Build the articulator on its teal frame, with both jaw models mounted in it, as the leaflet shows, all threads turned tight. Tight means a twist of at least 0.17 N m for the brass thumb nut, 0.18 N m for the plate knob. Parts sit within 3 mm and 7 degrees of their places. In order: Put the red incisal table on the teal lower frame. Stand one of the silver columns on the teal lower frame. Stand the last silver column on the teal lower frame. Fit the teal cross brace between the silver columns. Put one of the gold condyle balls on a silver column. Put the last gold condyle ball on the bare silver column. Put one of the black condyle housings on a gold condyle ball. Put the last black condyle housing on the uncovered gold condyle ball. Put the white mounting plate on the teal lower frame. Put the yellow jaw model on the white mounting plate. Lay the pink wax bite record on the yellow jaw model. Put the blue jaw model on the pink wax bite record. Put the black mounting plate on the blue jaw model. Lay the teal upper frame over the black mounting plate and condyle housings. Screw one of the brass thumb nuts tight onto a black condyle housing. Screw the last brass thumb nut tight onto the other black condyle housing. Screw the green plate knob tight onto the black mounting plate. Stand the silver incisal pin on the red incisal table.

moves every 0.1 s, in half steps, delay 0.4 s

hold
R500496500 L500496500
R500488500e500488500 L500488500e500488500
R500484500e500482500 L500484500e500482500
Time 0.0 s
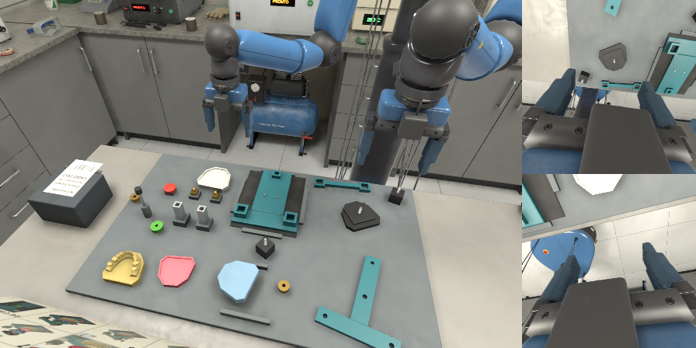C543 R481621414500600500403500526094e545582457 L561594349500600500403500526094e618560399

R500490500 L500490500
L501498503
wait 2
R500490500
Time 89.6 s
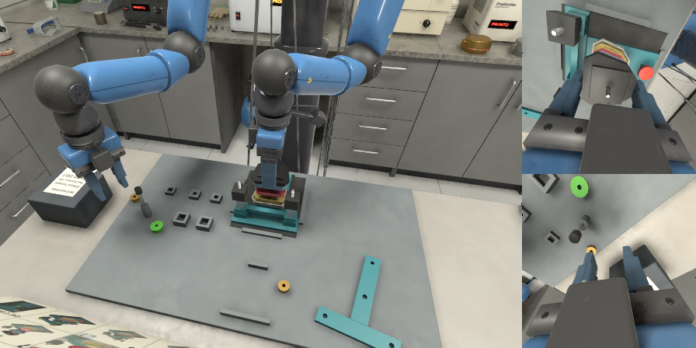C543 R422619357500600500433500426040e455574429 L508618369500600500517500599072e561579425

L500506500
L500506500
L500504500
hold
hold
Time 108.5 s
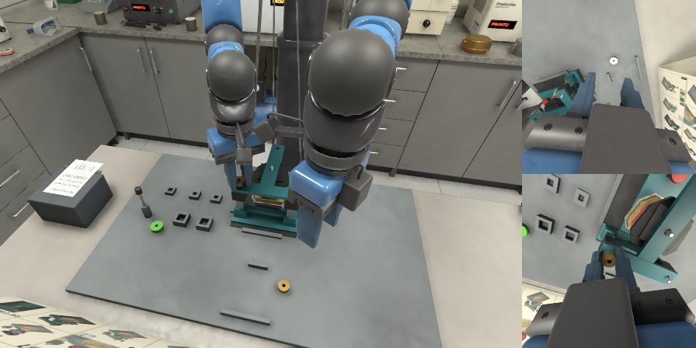C543 R491613357500600500593500537024e480572434 L522591311500600500432500426039e552544384

R499498502500388500500
R500498500500384500500
R500500500500382500500
R500500500501382498500
R500500500501382498500
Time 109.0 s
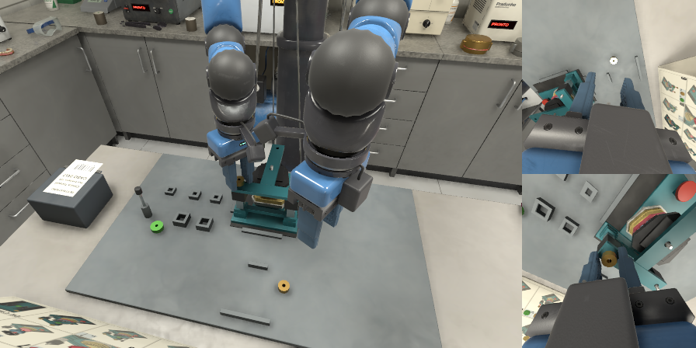C543 R491613357500600500574500567028e480572434 L522591311500600500432500426039e552544384

R500498500500382500500
R502498501500382500500
R502500501500384500500
R500500500500382500500
R499500502500382500500
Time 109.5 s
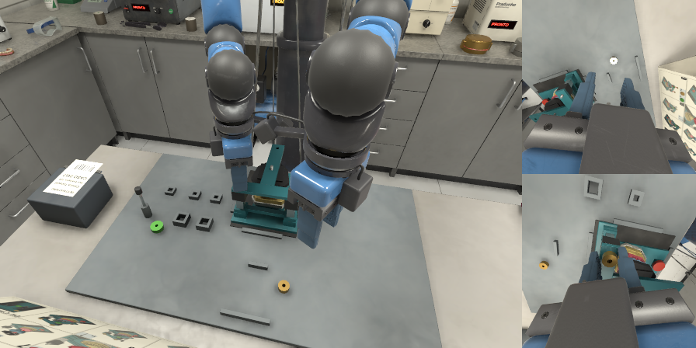C543 R491613357500600500472500596028e480572434 L522591311500600500432500426039e552544384

R499498502500384500500
R500500500500384500500
R500500500500382500500
R500500500500382500500
R500498500500384500500
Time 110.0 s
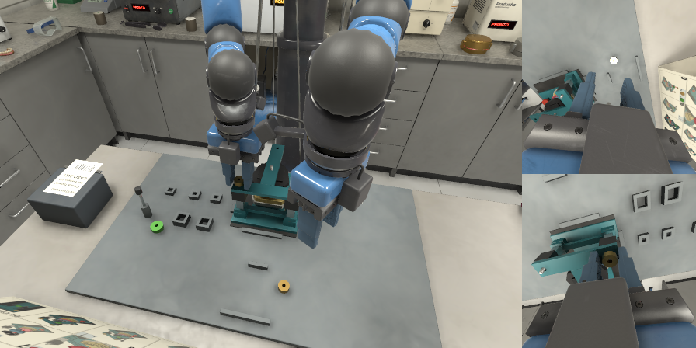C543 R491613357500600500401500516028e480572434 L522591311500600500432500426039e552544384

R500498500500382500500
R500500500500382500500
R502500501500384500500
R501498503500384500500
R499498502500382500500
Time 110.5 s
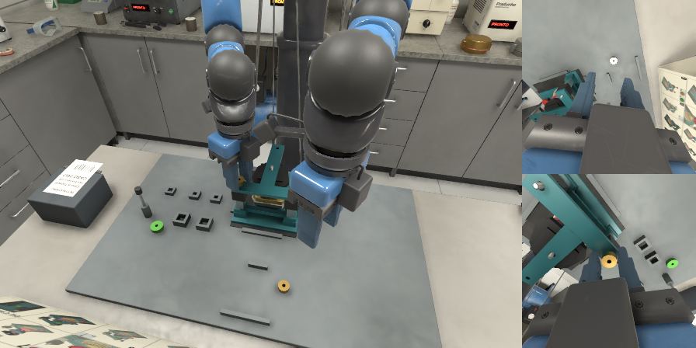C543 R491613357500600500442500418028e480572434 L522591311500600500432500426039e552544384

R500500500500382500500
R500500500500384500500
R500500500500384500500
R500500500500390500484
R500500500498432499500
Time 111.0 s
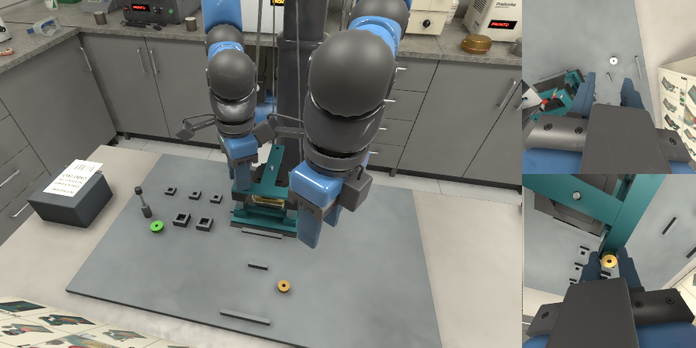C543 R491613357500600500549500413028e480572434 L522591311500600500432500426039e552544384

R500498500498476499500
hold
hold
hold
R501500503502502501492
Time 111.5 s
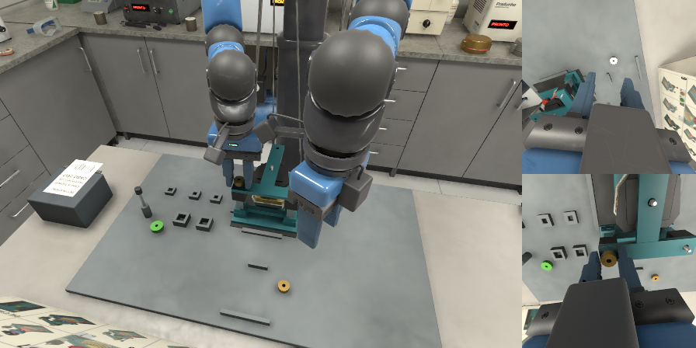C543 R491613356500600500599500490028e480572434 L522591311500600500432500426039e552544384

hold
R500500500500500500500
hold
hold
R500500500500550500500
R500502500500600500500
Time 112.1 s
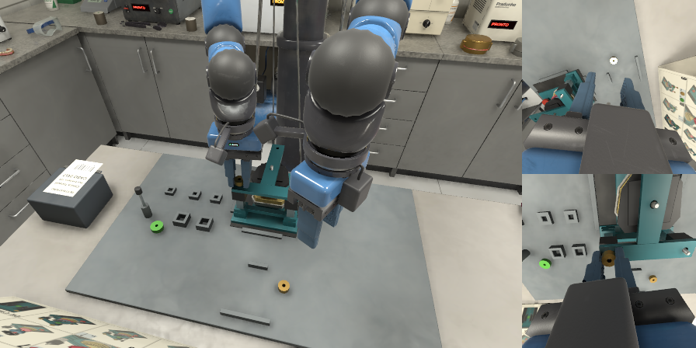C543 R491613357500600500600500491020e480572434 L522591311500600500432500426039e552544384

R500502500500616500500
R499502502500616500500
R499502502501616498500
R499502502501618498500
R499502502500618500500
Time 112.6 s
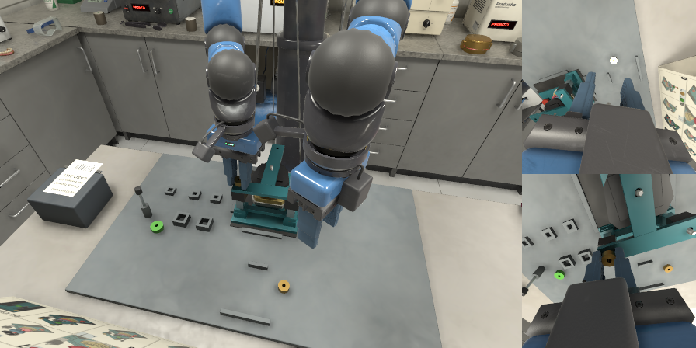C543 R491613356500600500589500455020e480572434 L522591311500600500432500427039e552544384

R501502503500618500500
R501502503500616500500
R501502503500616500500
R502502501501618498500
R502502501501618498500
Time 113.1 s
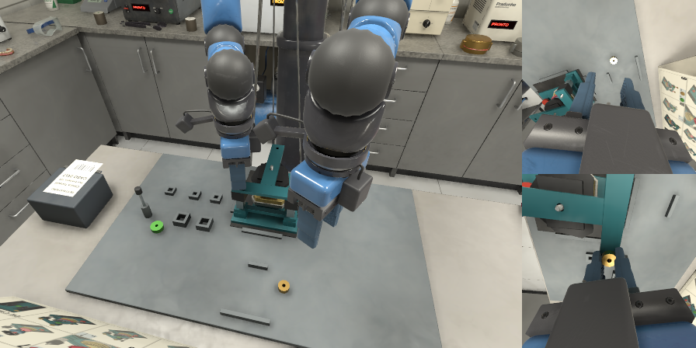C543 R490613357500600500499500400020e480572434 L522591311500600500432500426039e552544384

R502502501501618498500
R502502501500616500500
R502502501500616500500
R502502501500618500500
R502502501500618500500
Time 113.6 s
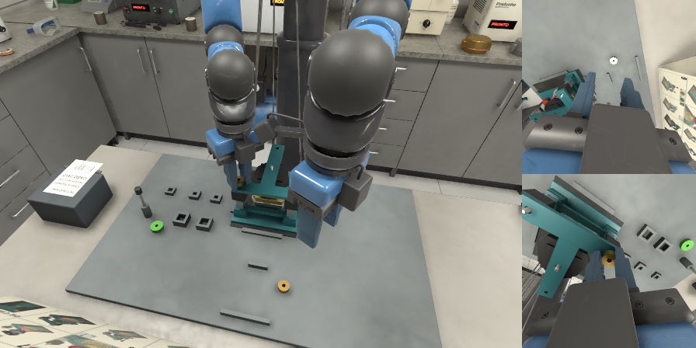C543 R490613357500600500409500458020e480572434 L522591311500600500432500427039e552544384

R503502499500618500500
R503502499500618500500
R503502499498618499500
R501502498498616499500
R501502498500616500500
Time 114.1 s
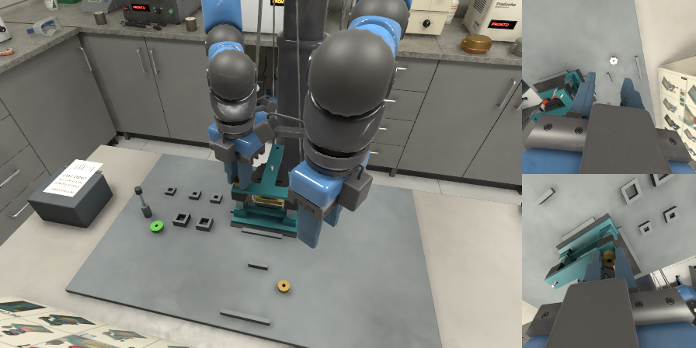C543 R491613357500600500422500563020e480572434 L522591311500600500432500426039e552544384

R501502498500618500500
R501502498498618499500
R498502499498616499500
R498502499500610500510
R500502500500570500508
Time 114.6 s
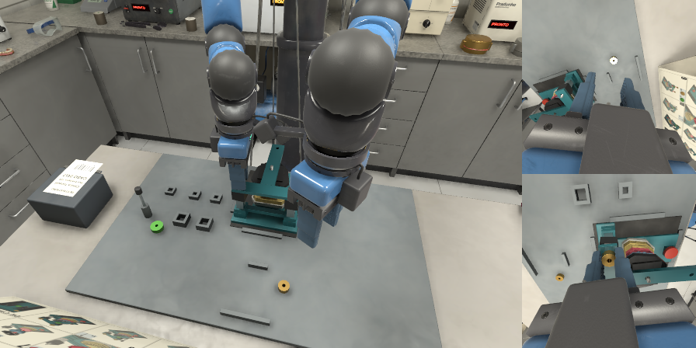C543 R491613357500600500522500597020e480571434 L522591311500600500432500426039e552544384

hold
hold
R500498500500492500500
R499498502500450500500
R499496502500406500500
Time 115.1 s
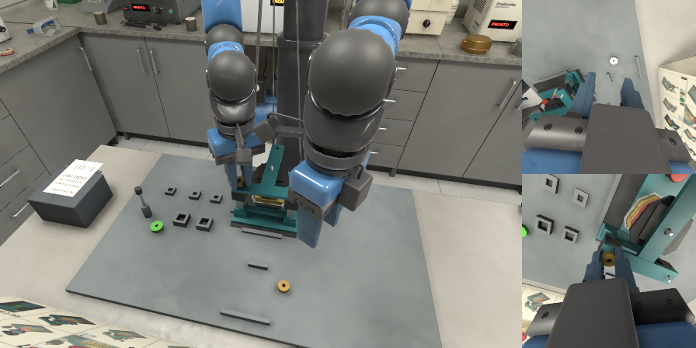C543 R491613356500600500593500537022e480572434 L522591311500600500432500426039e552544384

R499498502500386500500
R500498500500384500500
R500500500500384500500
R500500500500382500500
R499500502500382500500
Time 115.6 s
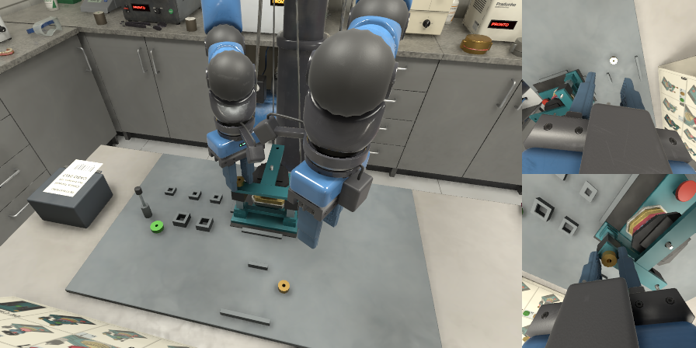C543 R491613357500600500574500567028e480572434 L522591311500600500432500426039e552544384

R499498502500382500500
R500498500500382500500
R500500500500382500500
R502500501500384500500
R502500501500384500500
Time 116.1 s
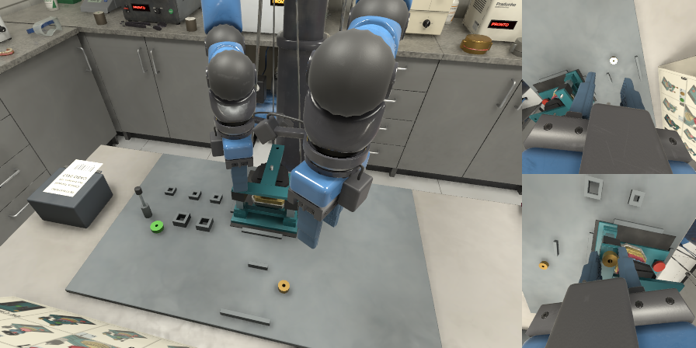C543 R491613357500600500472500596028e480572434 L522591311500600500432500426039e552544384

R500500500500382500500
R499500502500382500500
R499498502500384500500
R500498500500384500500
R500500500500384500500
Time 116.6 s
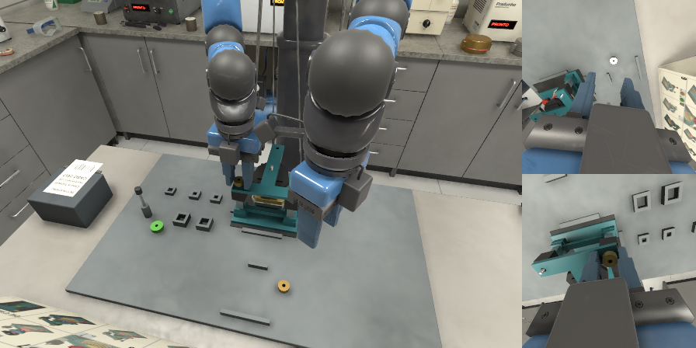C543 R491613357500600500401500517028e480572434 L522591311500600500432500426039e552544384

R500500500500382500500
R500500500500382500500
R500498500500382500500
R502498501500382500500
R502500501500384500500
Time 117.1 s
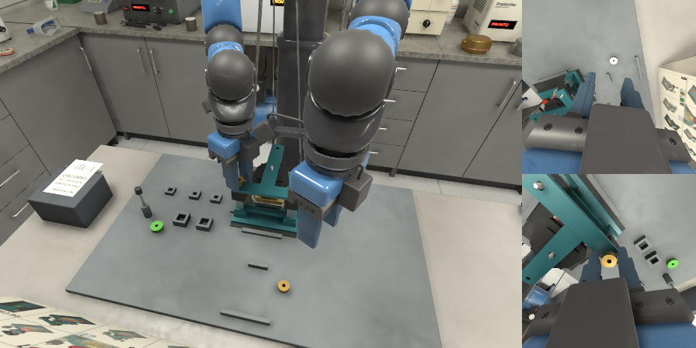C543 R491613357500600500442500419028e480572434 L522591311500600500432500426039e552544384

R500500500498384499500
R500498500498382499500
R499500502500382500500
R499500502499392502484
R500498500500432500500
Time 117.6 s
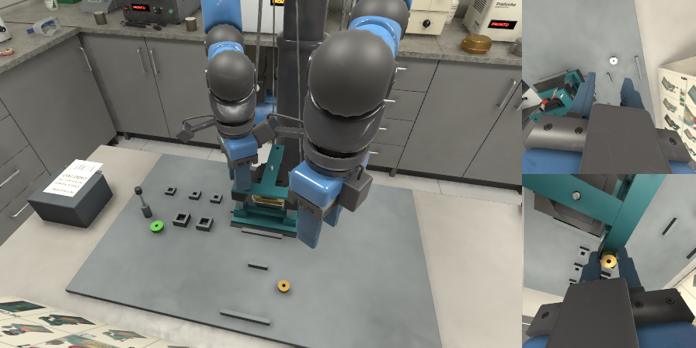C543 R491613357500600501548501412028e480571434 L522591311500600500432500426039e552544384

R500500500500476500500
R500500500
hold
hold
hold
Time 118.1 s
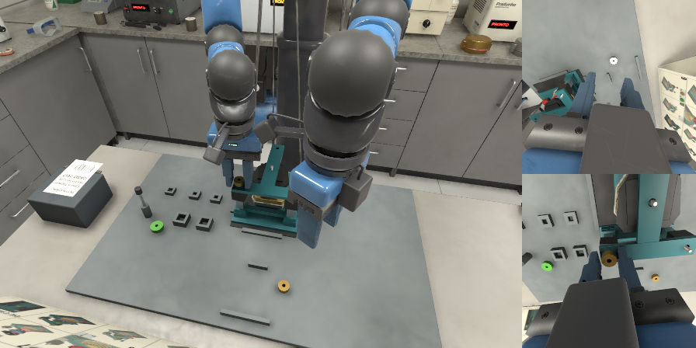C543 R491613357500600500599500490028e480572434 L522591311500600500432500426039e552544384

hold
R500500500500550500500
R500502500500600500500
R498502499500616500500
R498502499500616500500
R500502500500618500500
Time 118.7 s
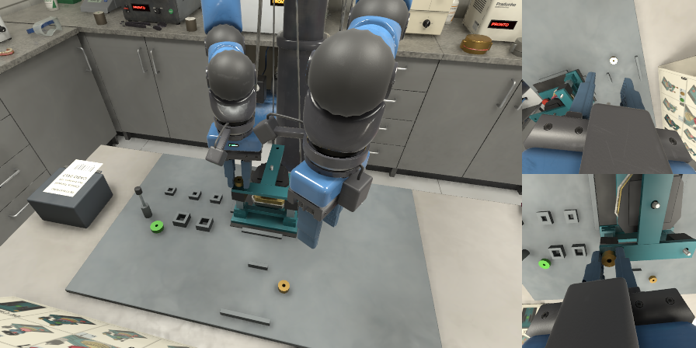C543 R491613357500600500600500491021e480572434 L522591311500600500432500426039e552544384

R499502502500618500500 L500500500
R499502502500616500500
R499502502500616500500
R501502503500618500500
R501502503502618501500
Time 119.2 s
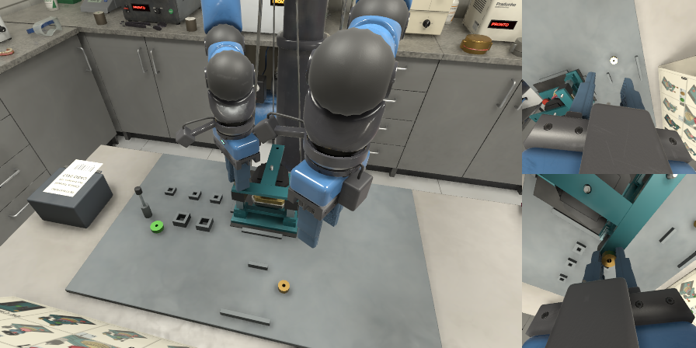C543 R490613357500600500542500409021e480572434 L522591311500600500432500426039e552544384

R502502501502616501500
R502502501500618500500
R502502501500618500500
R502502501501616498500
R502502501501616498500
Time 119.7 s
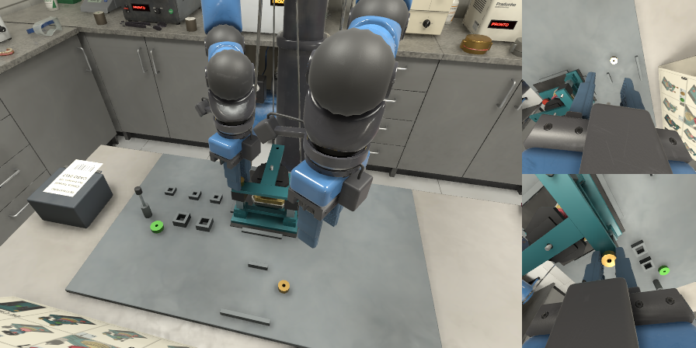C543 R490613357500600500437500423021e480572434 L522591311500600500432500426039e552544384

R502502501500618500500
R502502501500618500500
R502502501501618498500
R500502500501618498500
R500502500500618500500
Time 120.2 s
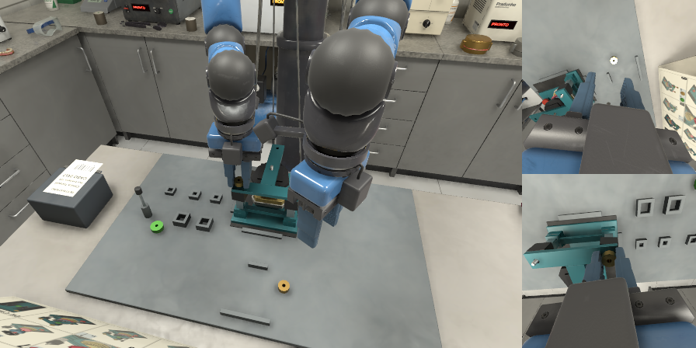C543 R491613357500600500403500523021e480572434 L522591311500600500432500427039e552544384

R501502498500616500500
R501502498500616500500
R500502500500618500500
R500502500498618499500
R500502500500618500500
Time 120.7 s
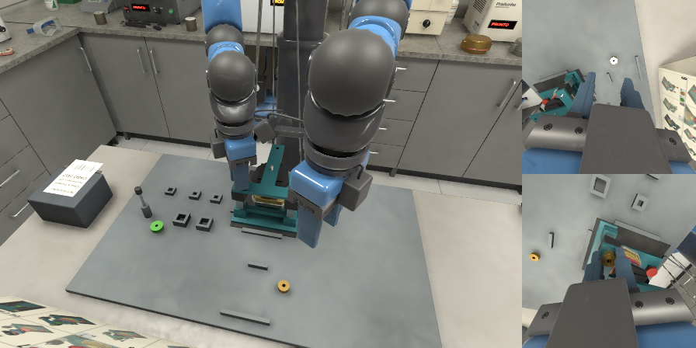C543 R491613357500600500479500598021e480572434 L522591311500600500432500426039e552544384

R501502498500608500510
R500502500500566500507
R500502500500524500500
hold
R501498498500492500500
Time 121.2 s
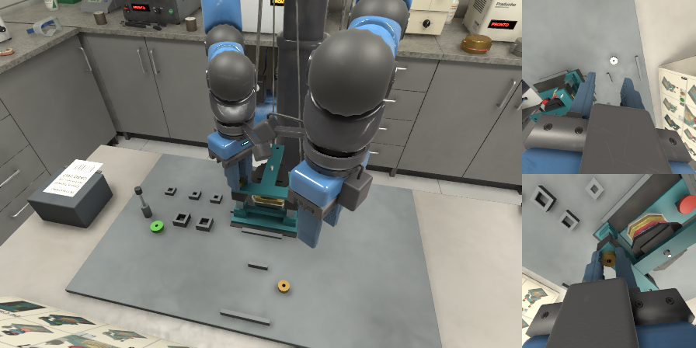C543 R491613357500600500579500562021e480572434 L522591311500600500432500426039e552544384

R500496500500448500500
R499496502498404499500
R499498502498388499500
R499498502500384500500
R501500503500382500500
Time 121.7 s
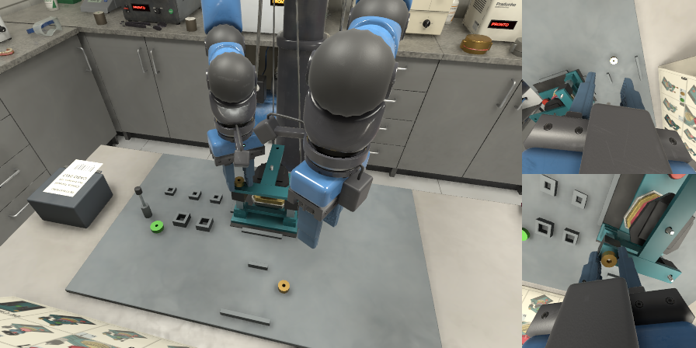C543 R491614356500600500593500537028e480572434 L522591311500600500432500426039e552544384

R502500501500382500500
R500500500500382500500
R500500500500382500500
R500500500500384500500
R500498500500384500500
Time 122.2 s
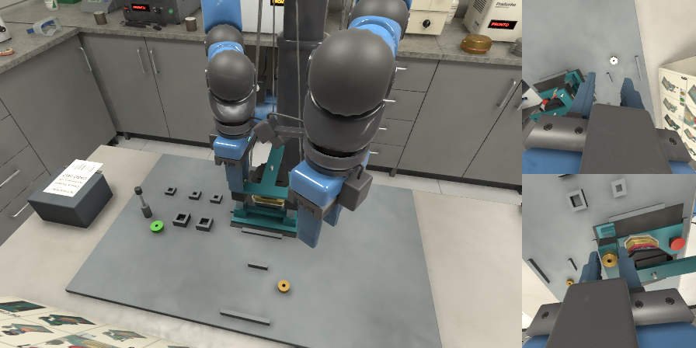C543 R491613357500600500516500599028e480572434 L522591311500600500432500426039e552544384

R499498502500382500500
R499500502500382500500
R500500500500384500500
R500500500500384500500
R500498500500382500500
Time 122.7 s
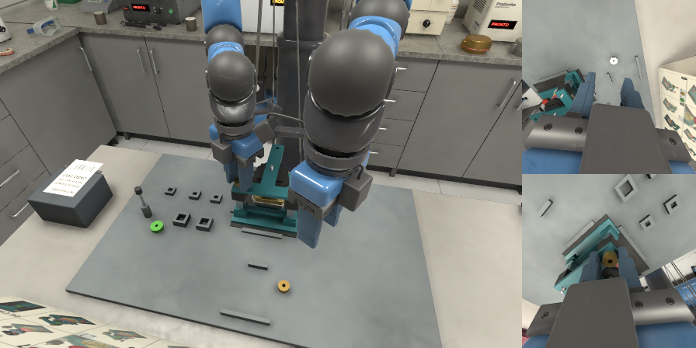C543 R491613357500600500418500558028e480572434 L522591311500600500432500426039e552544384

R502498501500382500500
R502500501500384500500
R500500500500382500500
R500500500498382499500
R499498502498384499500
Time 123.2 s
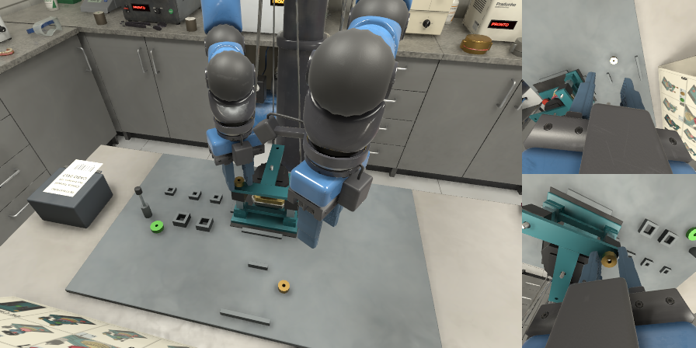C543 R491613357500600500413500451028e480572434 L522591311500600500432500426039e552544384

R499498502500384500500
R500500500500382500500
R500500500500382500500
R500500500500384500500
R500500500500384500500
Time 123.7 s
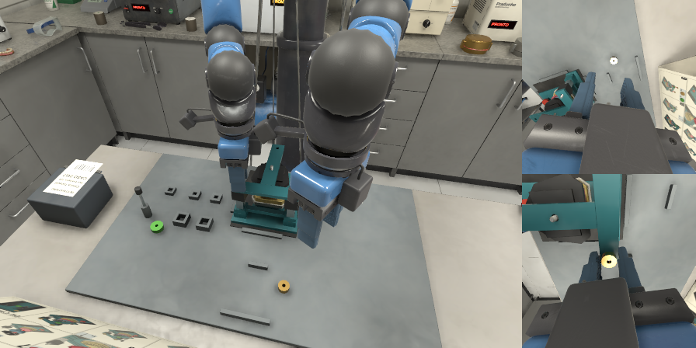C543 R491613357501600500506500400028e480572434 L522591311500600500432500426039e552544384

R500498500498390499484
R502498501498432499500
R501500503500476500500
R499500502
hold
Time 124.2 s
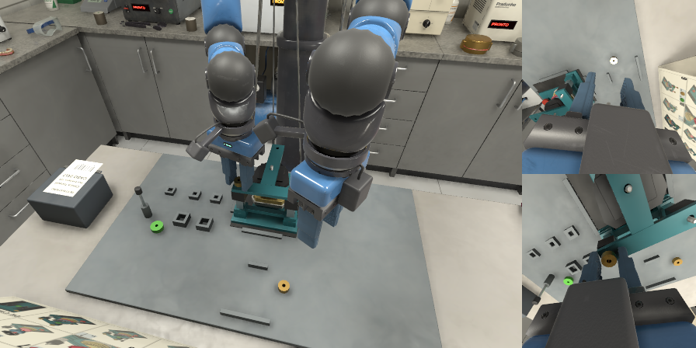C543 R491613357500600501592500461028e480571434 L522591311500600500432500426039e552544384

hold
hold
hold
R500500500500550500500
R500502500500600500500
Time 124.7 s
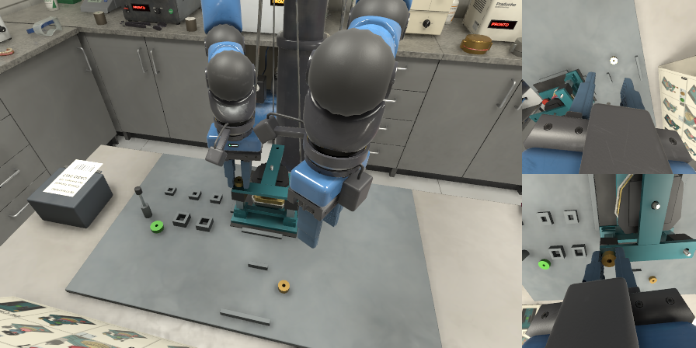C543 R491613357500600500600500491020e480572434 L522591311500600500432500426039e552544384

R500502500500616500500
R500502500500616500500
R499502502500618500500
R499502502502618501500
R500502500502618501500
R500502500502616501500
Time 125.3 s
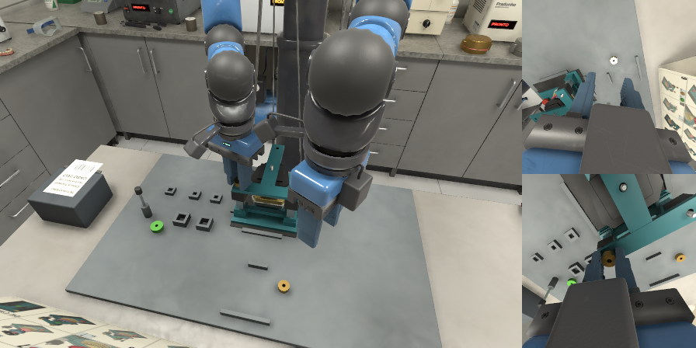C543 R491613357501600500577500437020e480572434 L522591311500600500432500427039e552544384

R499502502500616500500
R499502502500618500500
R500502500500618500500
R502502501500618500500
R502502501500618500500
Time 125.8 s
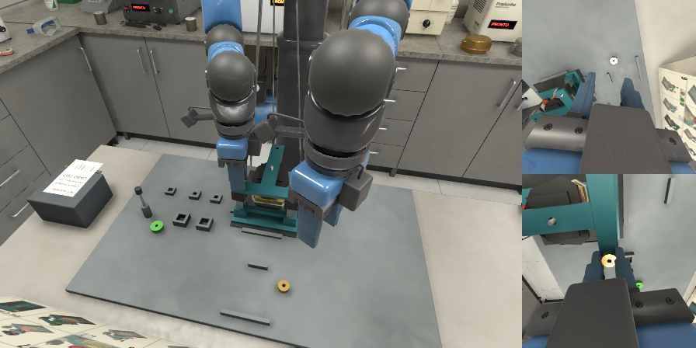C543 R491613357500600500477500403020e480572434 L522591311500600500432500426039e552544384

R502502501501618498500
R502502501501618498500
R502502501500618500500
R502502501500618500500
R500502500501616498500
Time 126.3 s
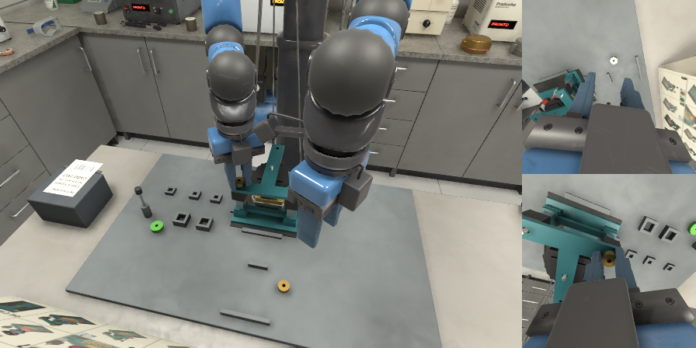C543 R491613357500600500402500479020e480572434 L522591311500600500432500427039e552544384

R500502500501616498500
R500502500500618500500
R502502501500618500500
R502502501500616500500
R500502500500616500500
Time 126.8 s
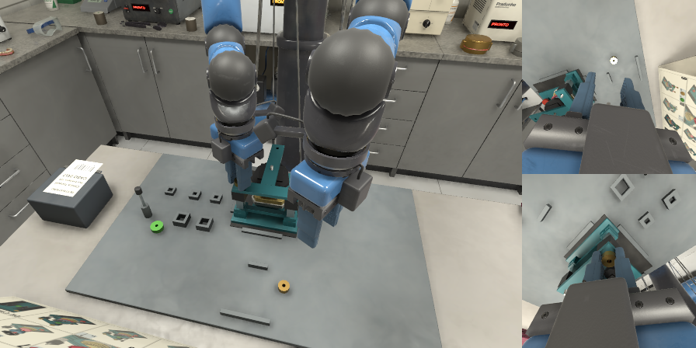C543 R491613357500600500438500579020e480572434 L522591311500600500432500427039e552544384

R500502500500618500500
R500502500500618500500
R500502500500608500510
R500502500500568500508
R500502500500524500500
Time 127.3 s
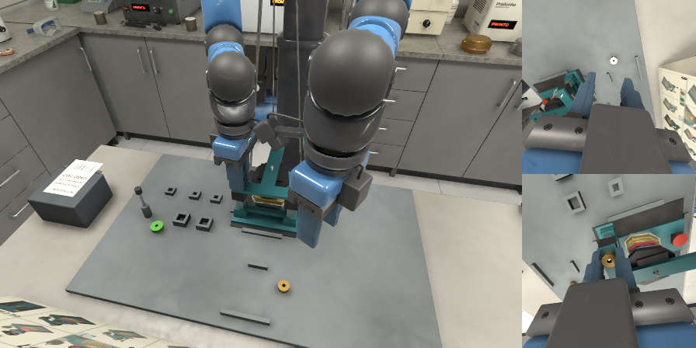C543 R491613357500600500544500590020e480572434 L522591311500600500432500426039e552544384

hold
R500498500500492500500
R500496500500450500500
R500496500500404500500
R501498503500386500500
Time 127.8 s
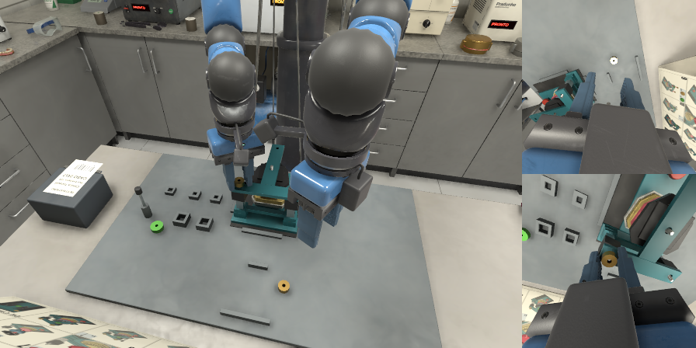C543 R491614357500600500594500535030e480572434 L522591311500600500432500426039e552544384

R501500503500384500500
R500500500500384500500
R500500500500382500500
R500498500500382500500
R500498500500382500500
